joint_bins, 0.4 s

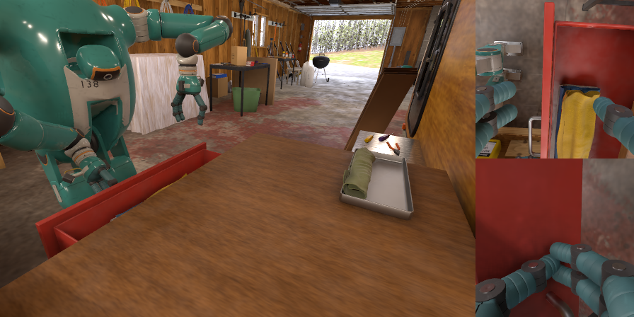R joints 62 29 -123 120 -10 -103 -49, 305 -122 713, 79 -1 -62, -62 -5 -79, 0, tips 0 -4 144, 12 4 146, -12 4 146. L joints 80 67 -79 131 -98 78 85, 328 181 892, 0 -1 -100, 100 5 0, 70, tips 0 44 145, 12 -43 146, -12 -42 147. Torso joints 481. Base. Camera 924 -474 1138, -47 78 -41, 85 53 3

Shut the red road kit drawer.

131 128 129 116 123 134 129 0 128 145 117 128 114 120 128 114 120 128 128 128 127 128 128 127 141 128 128 128 128 128 128 128 128 128 128 128 128 128
